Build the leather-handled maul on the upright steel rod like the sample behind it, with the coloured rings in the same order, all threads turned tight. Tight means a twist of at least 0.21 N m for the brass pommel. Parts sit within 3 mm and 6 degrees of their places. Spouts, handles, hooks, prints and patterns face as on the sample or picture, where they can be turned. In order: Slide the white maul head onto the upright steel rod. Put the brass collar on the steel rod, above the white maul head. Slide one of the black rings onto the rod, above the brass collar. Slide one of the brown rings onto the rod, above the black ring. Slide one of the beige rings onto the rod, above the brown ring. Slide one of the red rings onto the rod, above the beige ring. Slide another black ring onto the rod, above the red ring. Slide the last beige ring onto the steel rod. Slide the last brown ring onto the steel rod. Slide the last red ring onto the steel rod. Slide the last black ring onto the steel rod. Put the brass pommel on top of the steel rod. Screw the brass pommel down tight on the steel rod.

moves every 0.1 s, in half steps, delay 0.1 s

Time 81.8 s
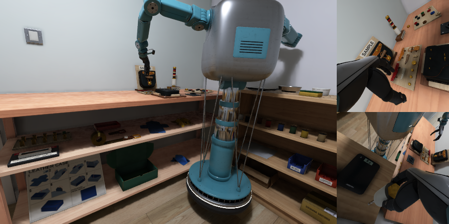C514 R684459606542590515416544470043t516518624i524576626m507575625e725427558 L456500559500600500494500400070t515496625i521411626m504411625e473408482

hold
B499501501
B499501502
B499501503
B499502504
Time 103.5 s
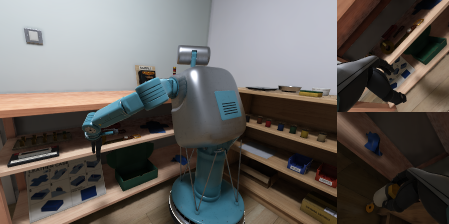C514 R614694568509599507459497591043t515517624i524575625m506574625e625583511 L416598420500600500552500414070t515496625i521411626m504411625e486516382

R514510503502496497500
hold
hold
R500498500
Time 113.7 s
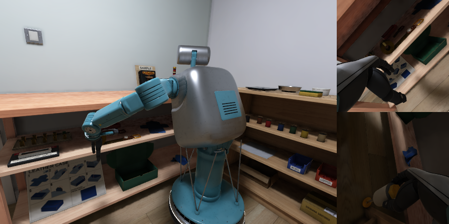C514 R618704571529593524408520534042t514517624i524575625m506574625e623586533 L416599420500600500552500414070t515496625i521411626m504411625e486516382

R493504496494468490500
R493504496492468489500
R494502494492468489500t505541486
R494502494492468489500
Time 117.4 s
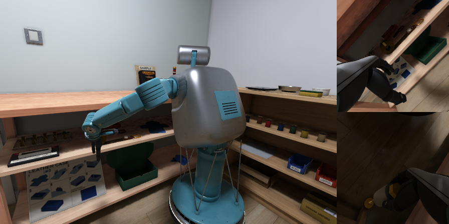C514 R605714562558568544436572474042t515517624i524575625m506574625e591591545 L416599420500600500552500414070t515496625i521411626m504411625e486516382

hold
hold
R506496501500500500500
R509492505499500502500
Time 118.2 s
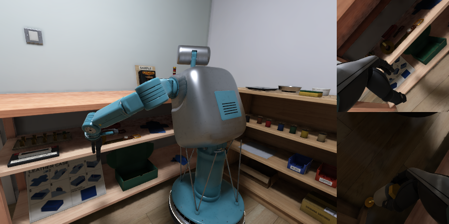C514 R606712562557570543434570473042t515517624i524575625m506574625e594589552 L416599420500600500552500414070t515496625i521411626m504411625e486516382

R512492507495500504500
R511492509495500504500
R512492507494500506500
R511492509494500506500
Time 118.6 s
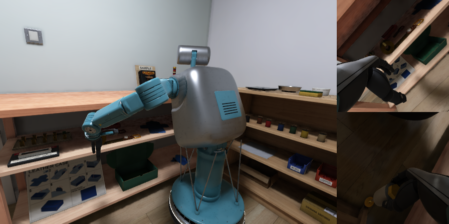C514 R608711564554574540431566470042t515517624i524575625m506574625e600587557 L416599420500600500552500414070t515496625i521411626m504411625e486516382

R510494506495498504500
R509492508495498504500
R512492507495500504500
R511492509496500507500
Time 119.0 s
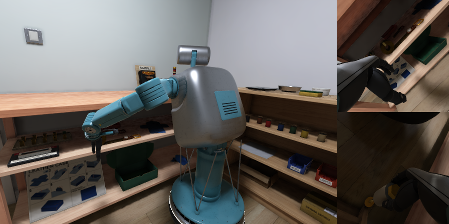C514 R610709565549579537428561466042t515517624i524575625m506574625e605585560 L416599420500600500552500414070t515496625i521411626m504411625e486516382

R512494507496498507500
R512494507495498504500t503541485
R512496507495500504500
R513496510495500504500
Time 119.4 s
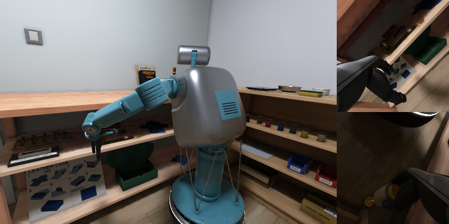C514 R612708567545583534425556464042t515517624i524575625m506574625e611583560 L416599420500600500552500414070t515496625i521411626m504411625e486516382

hold
hold
R504500500
hold
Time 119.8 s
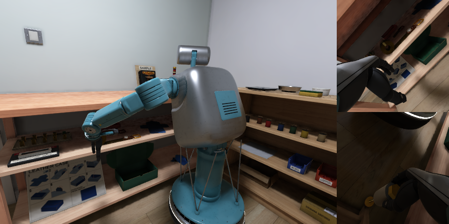C514 R613708568543585532424552462042t515517624i524575625m506574625e614583559 L416599420500600500552500414070t515496625i521411626m504411625e486516382

hold
hold
R497506496505500496500
R491508495507500492500
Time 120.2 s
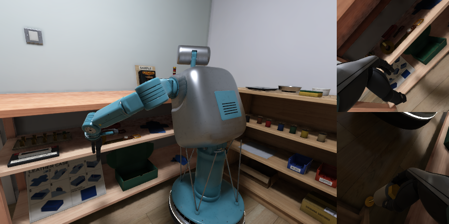C514 R613708568542585532424552462043t515517624i524575625m506574625e614583560 L416599420500600500552500414070t515496625i521411626m504411625e486516382

R490510494508502491500
R491510495509502492500
R492510493507502492500
R491510495507502492500
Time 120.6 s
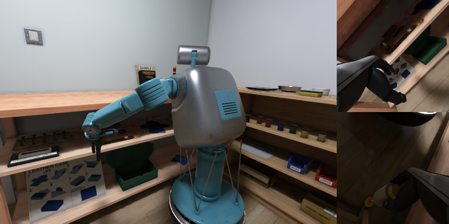C514 R611709566547581535426558465042t515517624i524575625m506574625e608584559 L416599420500600500552500414070t515496625i521411626m504411625e486516382

R490510494508500491500
R491508492508500491500
R492508493507502492500
R492508493507502492500
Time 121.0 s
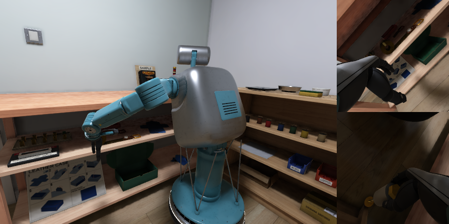C514 R609711565551577539429563469042t515517624i524575625m506574625e602587557 L416599420500600500552500414070t515496625i521411626m504411625e486516382

R494504494506500494500
hold
R500498500502500497500
R498496499e503500502
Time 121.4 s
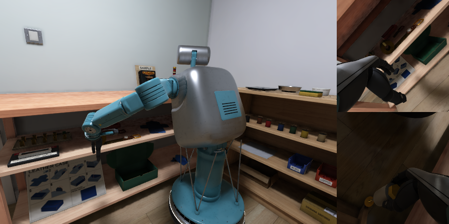C514 R608712564554574541431567471042t515517624i524575625m506574625e598588554 L416599420500600500552500414070t515496625i521411626m504411625e486516382

R499496497505500496500e505500498
R499496497e502500501
R495496497504498493500e495502502
R493494496506498490500e490502501
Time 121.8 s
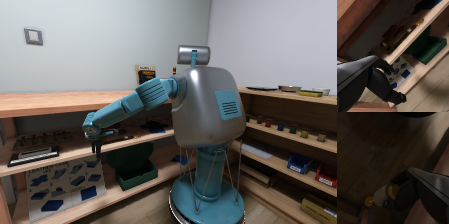C514 R608712564555572542432568473042t515517624i524575625m506574625e599588554 L416599420500600500552500414070t515496625i521411626m504411625e486516382

R492494493506498490500e487502499
R493494496506498490500e486504497
R493496496504498489500e487504495
R494496494504498489500
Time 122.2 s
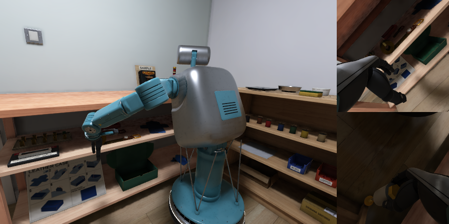C514 R606711563559567545437573474043t515517624i524575625m506574625e596589553 L416598420500600500552500414070t515496625i521411626m504411625e486516382

hold
hold
R500498500502500497500
hold
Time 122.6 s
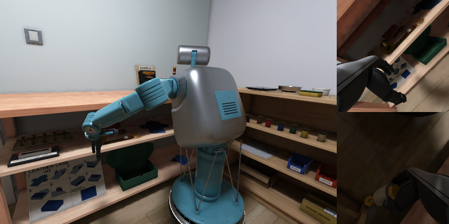C514 R605710562561564546440576474043t515517624i524575625m506574625e595589553 L416598420500600500552500414070t515496625i521411626m504411625e486516382

hold
R497494498504500493500
R491488495507498488500
R489488496508498486500
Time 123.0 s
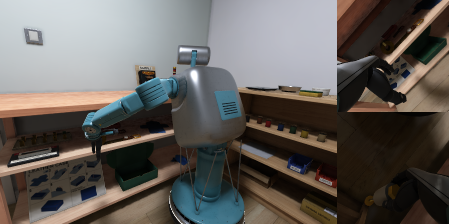C514 R605710562562563547441577474043t515517624i524575625m506574625e594589553 L416598420500600500552500414070t515496625i521411626m504411625e486516382

R491488495508498486500
R491488495508498486500e492504491
R491486495508498486500e492504489
R493486496506498485500e489502491
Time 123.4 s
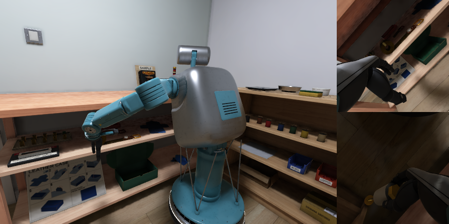C514 R603708561566556550448582477043t515517624i524575625m506574625e592590552 L416599420500600500552500414070t515496625i521411626m504411625e486516382

R494486494505500487500e486502492
R494488494507500488500e486502492
R493488496507498488500e486502492
R493488496507498488500e487502490
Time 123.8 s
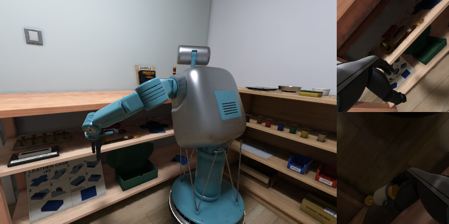C514 R602705560570549552455587479043t515517624i524575625m506574625e590590551 L416599420500600500552500414070t515496625i521411626m504411625e486516382

R495486497507500488500e489502487
R496488495507500488500
R496490495506498490500
R497492496505498491500
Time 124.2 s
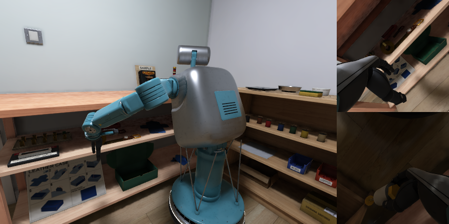C514 R601703559573543554461590481043t515517624i524575625m506574625e588590549 L416598420500600500552500414070t515496625i521411626m504411625e486516382

hold
hold
hold
R497490498504500493500
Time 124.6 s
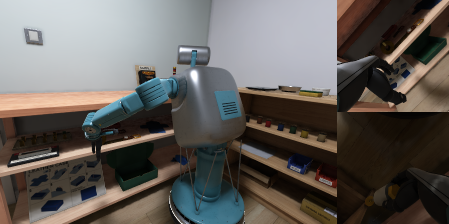C514 R600702559573540555463591482043t515517624i524575625m506574625e587591548 L416599420500600500552500414070t515496625i521411626m504411625e486516382

R493482496507500488500
R491478495508500486500
R493480496508500486500
R495480497507500488500
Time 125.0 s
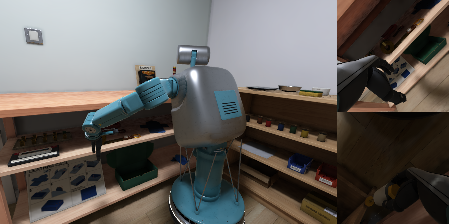C514 R599699558575534556469594485043t515517624i524575625m506574625e586591547 L416599420500600500552500414070t515496625i521411626m504411625e486516382

R496480495507500488500
R496480495508500486500
R496478495508498486500
R495476497508498486500
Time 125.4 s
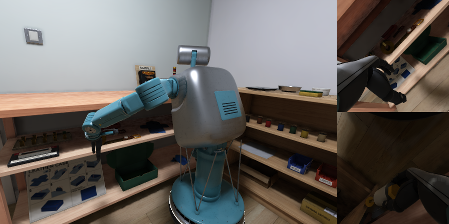C514 R598695558578525558476597489043t515517624i524575625m506574625e583591546 L416599420500600500552500414070t515496625i521411626m504411625e486516382

R495478497507500488500
R497478498507500488500
R497478498507500488500
R497476498510500487500
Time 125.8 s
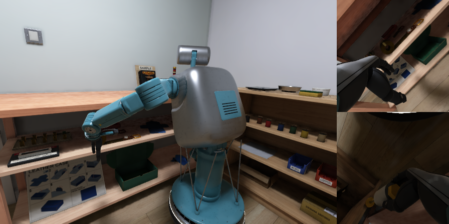C514 R597690557579516559485599493043t515517624i524575625m506574625e582591545 L416599420500600500552500414070t515496625i521411626m504411625e486516382

R498476499510500487500
R499476497507500488500
R498476499507500488500
R500476500508500486500
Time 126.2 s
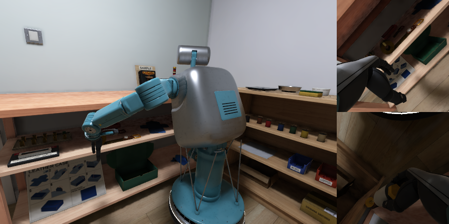C514 R597685557580507560493600498043t515517624i524575625m506574625e580591544 L416599420500600500552500414070t515496625i521411626m504411625e486516382

R500478500507500488500
R500478500506500490500
R500480500506500490500
R500482500506500490500
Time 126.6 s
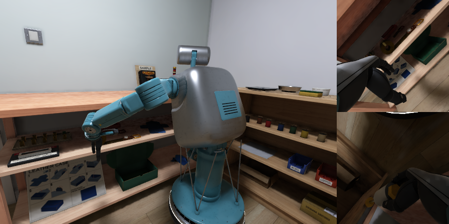C514 R597681557580498560500600502043t515517624i524575625m506574625e579591543 L416599420500600500552500414070t515496625i521411626m504411625e486516382

R500480500506500490500
R502480501506500490500
R502482501505500491500
R500488500504500493500
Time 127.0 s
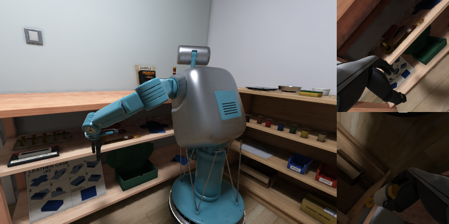C514 R597677557580491560507600506043t514517624i524575625m506574625e578591543 L416599420500600500552500414070t515496625i521411626m504411625e486516382

hold
hold
hold
R501492498502500497500
